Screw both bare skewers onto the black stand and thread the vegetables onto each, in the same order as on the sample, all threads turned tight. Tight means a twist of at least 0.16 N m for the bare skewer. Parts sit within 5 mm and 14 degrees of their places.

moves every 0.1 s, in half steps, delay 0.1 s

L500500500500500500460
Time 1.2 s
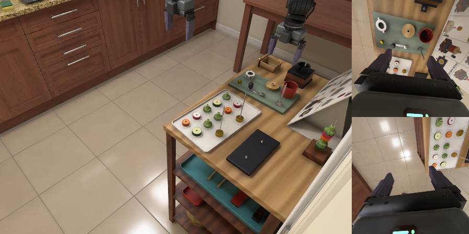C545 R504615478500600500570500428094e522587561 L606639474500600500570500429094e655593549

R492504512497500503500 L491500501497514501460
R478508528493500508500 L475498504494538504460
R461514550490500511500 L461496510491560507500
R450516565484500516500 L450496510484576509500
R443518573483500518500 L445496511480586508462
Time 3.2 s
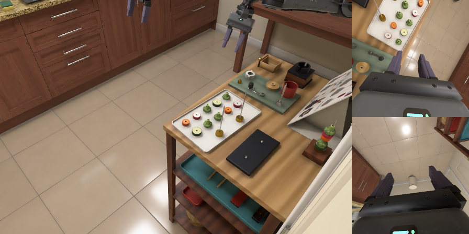C545 R455631545476594476570500429094e542603604 L553634485469591471416489554044e660593497

L476496502489536488500
L490500505498516495500
hold
hold
hold
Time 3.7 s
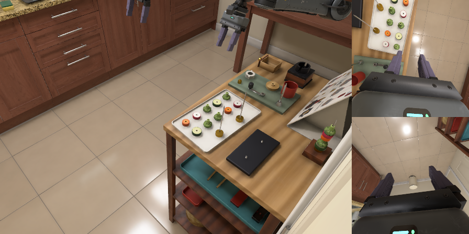C545 R455631546476594476570500428094e542603604 L549634485470591471431500572044e652597499

B501499501
B503497505
B506493511
B510488518
B515484525
B519480531
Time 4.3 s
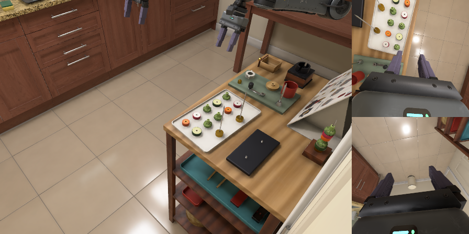C545 R453631543476594476571500430094e537603602 L549634485471591470429500570044e650597501

B522476536
B526472542
B529469548
B533466554
B536463558
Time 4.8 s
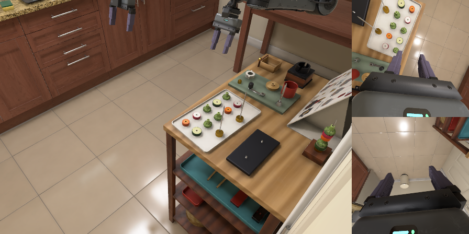C545 R438631521480594473582500442094e514603594 L542634479475591466418499558044e641597511

B539460563
L498500499498500499500 B541458567
B543456570
B546454573
R500498500 B548453576
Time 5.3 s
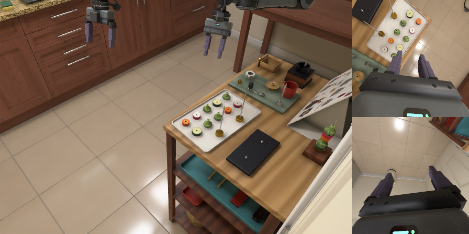C545 R424631484488594469593500464094e479603573 L535634468485591460407500536044e623596522

B549452578
B549451579
B550450581
B551450581
B551449581
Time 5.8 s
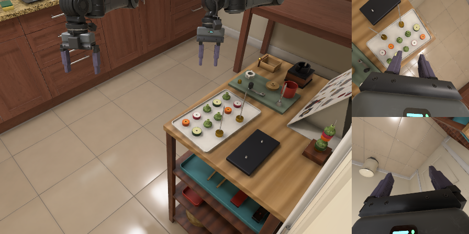C545 R419631435498594466600500494094e445603536 L530634454497591458400500506044e598596532

B550450580
B550451579
B549452578
B547453575
B545455573
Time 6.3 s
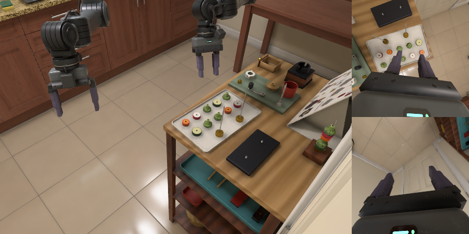C545 R430631385508594467597500525094e423603490 L530634437511591459403500475044e570596532

B543457570
B541458566
B538461561
B535464557
B532467553
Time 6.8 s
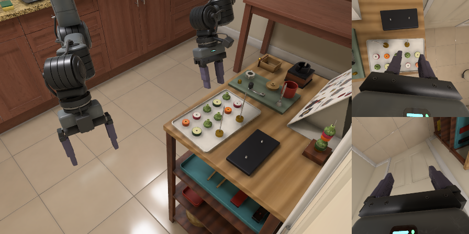C545 R451631347517594471587500550094e417603446 L533634424521591463413500450044e547596526

B528470547
B525473541
B521477536
B518481530
B514485523
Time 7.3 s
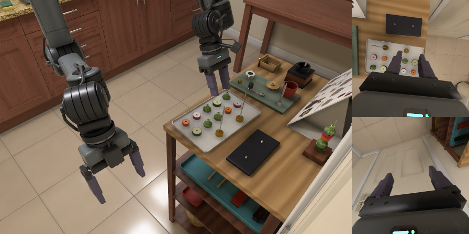C545 R469631328521594474577500563094e419603418 L537634416527591467422500437044e534596519

B510488517
B506493511
hold
hold
hold
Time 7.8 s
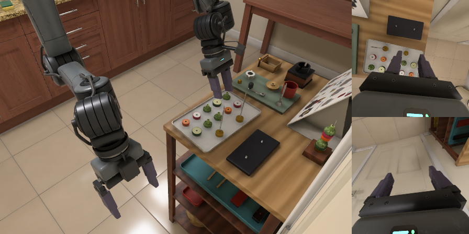C545 R478631320523594475573500569094e421603409 L540634413529591469427500431044e529596516

hold
hold
hold
L506522500
L513544500500498500500
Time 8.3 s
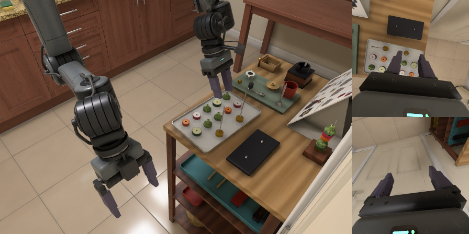C545 R478631320523594475573500569094e421603409 L540634413529591469427500431044e530596517

L519546500500496500500
L513538500
L504522501
hold
hold
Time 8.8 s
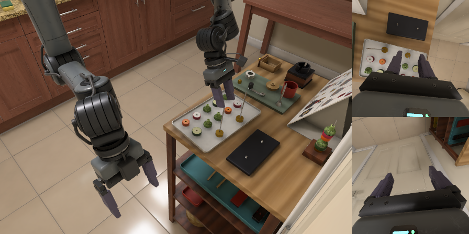C545 R478631320523594475573500569094e421603409 L543644414530591470428500430044e545590516

hold
hold
L500524500
L500552500
L504574499
L502590501500498500500
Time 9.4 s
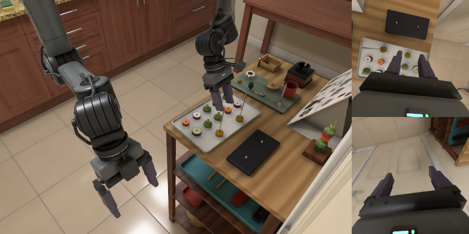C545 R478631320523594475573500569094e421603409 L543649414530591470428500430044e552586514

L501596503
L499596502e506502470
L499582502e493510477
L497566501e490512480
L500550500e491510484
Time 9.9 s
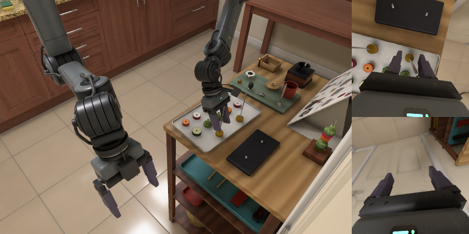C545 R478631320523594475573500569094e421603409 L543675414530591470429500429044e559584505

L498534499e491508489
L498516499
hold
L500500500
L500500500500500500460
L500500500500500500460
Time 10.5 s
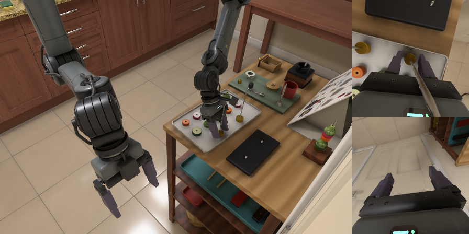C545 R478631320523594475573500569094e421603409 L543683414530591470429500430044e557586502

L500500500500500500460
hold
hold
L500500500500500500466
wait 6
L503476497500486500500
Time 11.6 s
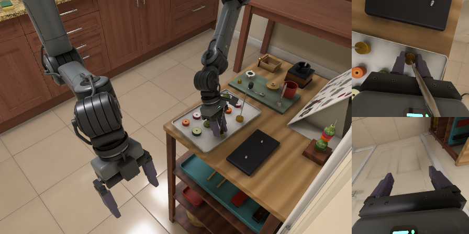C545 R478631320523594475573500569094e421603409 L543683414530591470429500430029e557586502

L506456487500468500500
L518464460498448499500
L527482433498430499500
L532492420500422500500
L532496420500422500500
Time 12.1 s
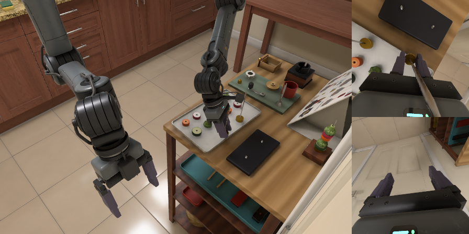C545 R478631320523594475573500569094e421603409 L547676406539590482460499408029e549592496

L532498420501422498500
L529498423501426498500
L521498440500444500500
L513498462500464500500
L506498483500482500500
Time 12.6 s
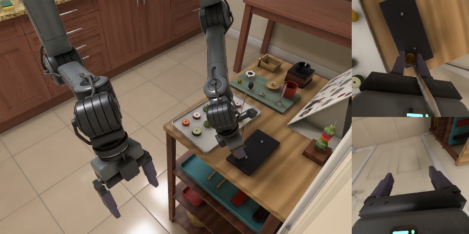C545 R478631320523594475573500569094e421603409 L555675385541591511527500404029e533594464

hold
hold
hold
L501500498
hold
hold
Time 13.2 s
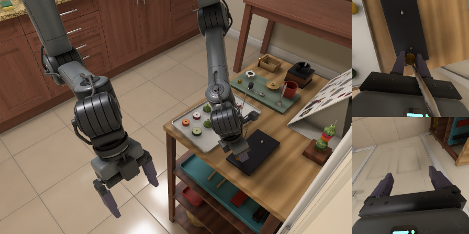C545 R478631320523594475573500569094e421603409 L556675383539591515535500406029e531593459

hold
L517500506
L531502513
L533502514
L523502508
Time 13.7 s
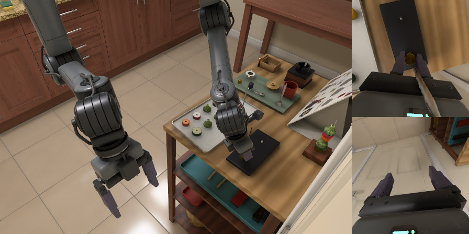C545 R478631320523594475573500569094e421603409 L560676385539591515535500406029e533593461

L513504505
L508506503
L502508501
L498508499
L498510499
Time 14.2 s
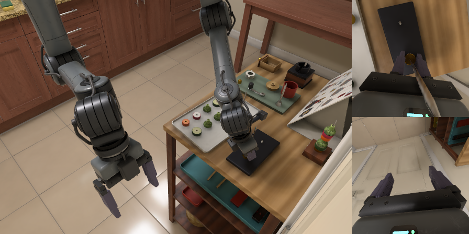C545 R478631320523594475573500569094e421603409 L563677386539591515535500406029e534592461

L500512500
hold
hold
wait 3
L501500498498534499500
L503500497498572499500
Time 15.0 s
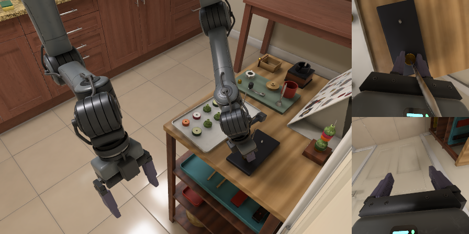C545 R478631320523594475573500569094e421603409 L563679386540591515535500406029e533592460

L501500496500592500500e547506573
L501500496501600498500
L501500496501604498500
L499500496503606499500
L499500497503606499500e562466536
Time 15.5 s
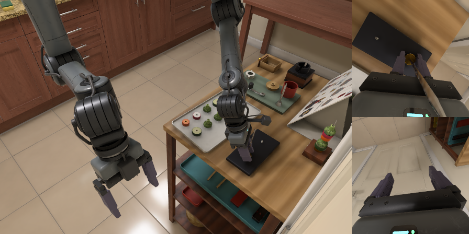C545 R478631320523594476573500569094e421603409 L563679385537590479452499412029e547592478

L498500499501606498500
L498500499501604498500
L497500501501604498500
L497500501501604498500
L499502504501604496500
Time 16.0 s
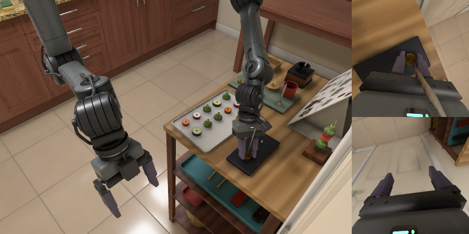C545 R478631320523594475573500569094e421603409 L562679384506590458401499484029e563581482

L499502504501606496500
L498502506501602496500
L501502504501578496500
L503502503501554498514e488470426
L504500501501530498500
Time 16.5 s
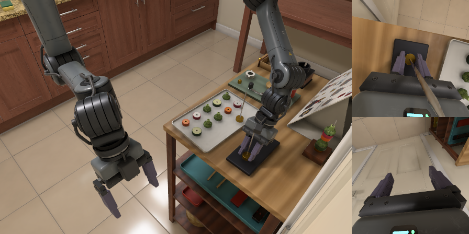C545 R478631320523594475573500569094e421603409 L560679384468590472435500576029e566570461

hold
L506500502
hold
hold
L498502499500494500500
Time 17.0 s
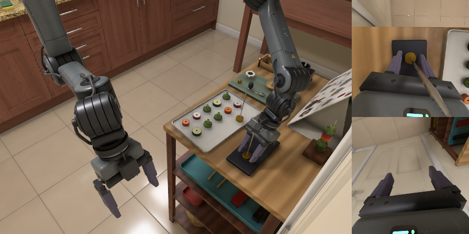C545 R478631320523594475573500569094e421603409 L561679385465591477445500584043e565567455

L501502498500464500500e519504543
L501502498500432500500
L504500499498410499500
L505498498498398499500
L505498498498396499500
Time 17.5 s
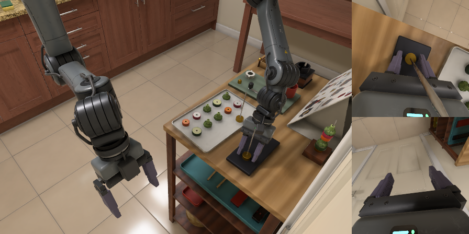C545 R478631320523594476573500569094e422603409 L561679384479591464414500551043e569571469

L505500498498396499500
L504500499500396500500
L502500501500396500500
L502500501498396499500
L503502503499396497500
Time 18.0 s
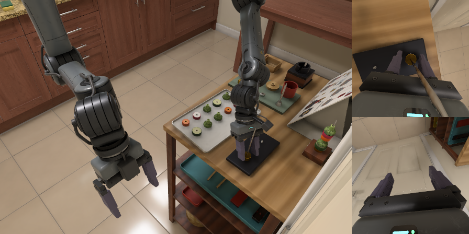C545 R478631320523594475573500569094e421603409 L562679384519591463411500454043e561582480

L503502503501396498500
L499502502500396500500
L499502504500396500500
L496500505501400498500
L495500502501422498500
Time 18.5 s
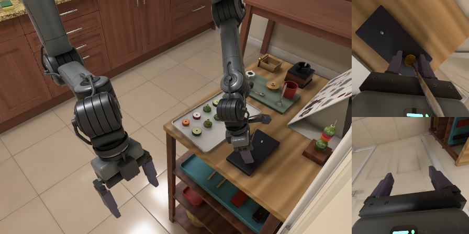C545 R478631320523594475573500569094e421603409 L563679385541591491481499402043e543592470

L496500501502446501460
L500500500502472501460
L499500497501492498460
hold
hold
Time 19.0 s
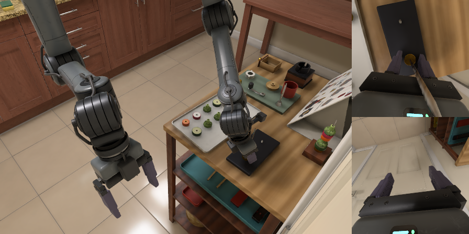C545 R478631320523594475573500569094e421603409 L563679386540591515536500407043e535591460

hold
hold
L500500500500502500460
hold
hold
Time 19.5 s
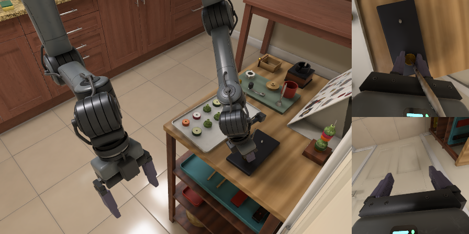C545 R478631320523594475573500569094e421603409 L563679386540590515535500406029e535591460

L500500500500506500500
L503500499500534500500
L503500497500568500500
L503500497500590500500e551500566
L501500496500600500500
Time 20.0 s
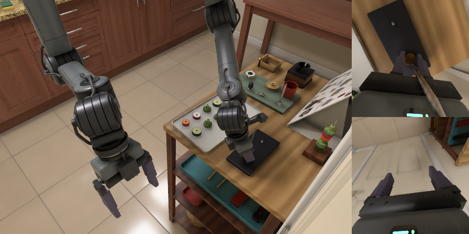C545 R478631320523594476573500569094e421603409 L563679385543590503508499400029e540592466

L501500496502604501500
L499500496503604499500
L499500497501604498500
L499500497503604499500e560456517
L498500499503604499500
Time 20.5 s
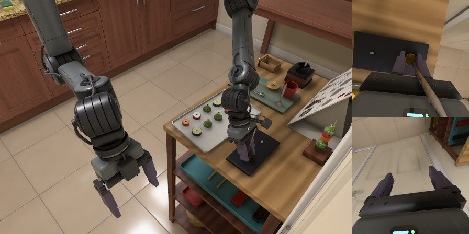C545 R478631320523594475573500569094e421603409 L562679384526590466421499438029e559584479

L498500499501604498500
L497500501501604498500
L497500501501604498500
L499500504501604496500
L499502504501600496500
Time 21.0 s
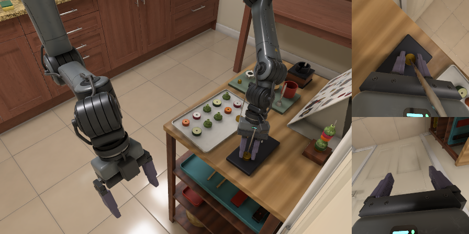C545 R478631320523594475573500569094e421603409 L561679384485590460406499533029e569573473

L501500504501580498500
L501500503501554498514
L504500501501528498500
hold
L502500501501502498500
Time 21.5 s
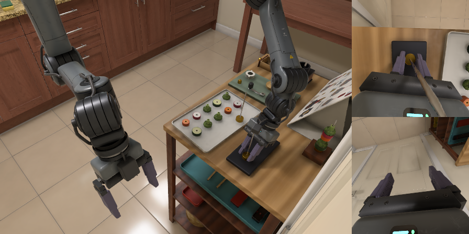C545 R478631320523594475573500569094e421603409 L560679385464590476444500583035e566566454

L498500499501494498500e509494505
L499500497500464500500
L503502499498432499500
L504502499498410499500
L505498498500400500500
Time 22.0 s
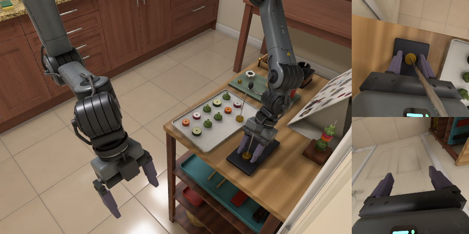C545 R478631320523594475573500569094e422603409 L561680385473591468424500566043e570567463

L506498496498396499500
L505500498498396499500
L504500501498396499500
L504500499498396499500
L502502501500396500500
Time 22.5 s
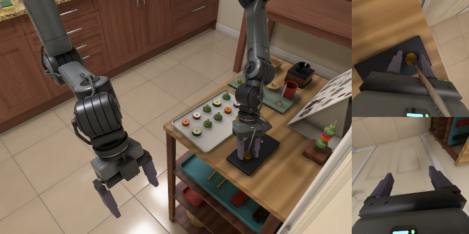C545 R478631320523594476573500569094e421603409 L562679384507591459401500483043e566578479

L503500503500396500500
L503500503501396498500e426546470
L501502504501396498500
L497502503500396500500
L497500503500400500500
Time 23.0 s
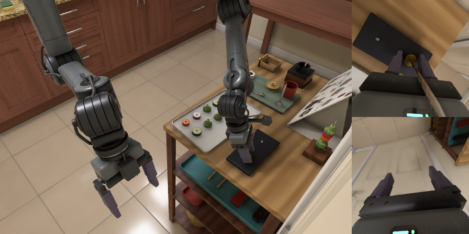C545 R478631320523594475573500569094e421603409 L563679385540591487471500404043e548590473

L497502503501422498500
L495502502501446498500
L497500501502472501500
L498500499502492501500
hold
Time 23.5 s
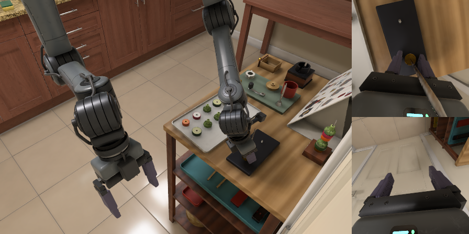C545 R478631320523594475573500569094e421603409 L563679386539591515535500406043e536591460

hold
L501500498500500500460
L501500498498500499460
L500500500498502499460
hold
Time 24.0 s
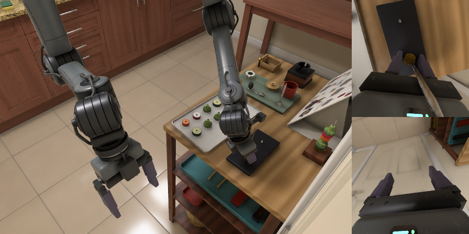C545 R478631320523594475573500569094e421603409 L563679386540591514535499406036e536591460

L500500500500500500470
hold
L500500500500506500500
L501500498500536500500
L501500496500568500500
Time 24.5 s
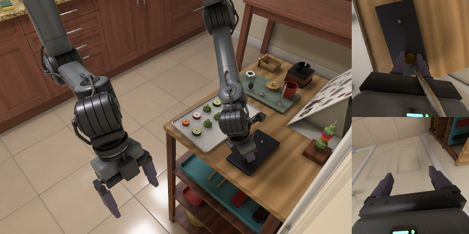C545 R478631320523594475573500569094e421603409 L563679386541591512529499404029e536591461

L502500494503590499500
L500500494503600499500
L499500496500604500500e571472552
L499500496500604500500
L499500497503604499500
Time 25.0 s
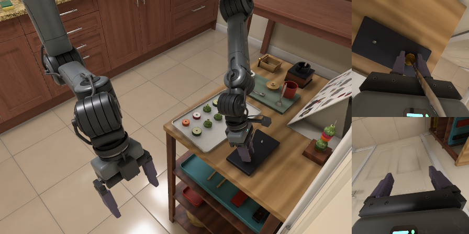C545 R478631320523594475573500569094e422603409 L563679384535590475443499418029e552588475

L496500499503606499500
L496500499501606498500
L497500501501604498500
L497500501503604499500
L497500503503604497500
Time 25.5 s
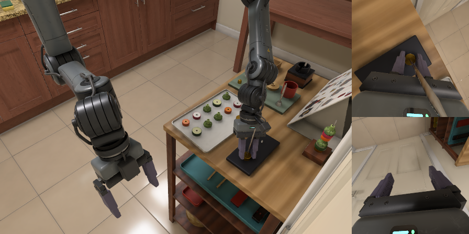C545 R478631320523594475573500569094e421603409 L561679384498590457400499504029e568575477

L499500504501604496500
L499502504501600498500
L501500504501580498500
L503500503501554498513
L504500501501528498500
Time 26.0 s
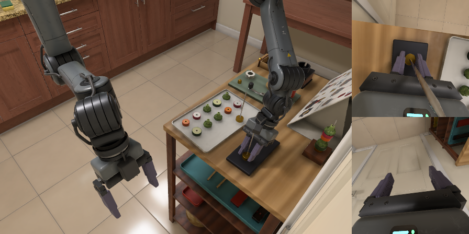C545 R478631320523594475573500569094e421603409 L560679384466590474439500579029e568565458

hold
hold
L501500498499494497500
L499500497498464499500
L502502501500432500500
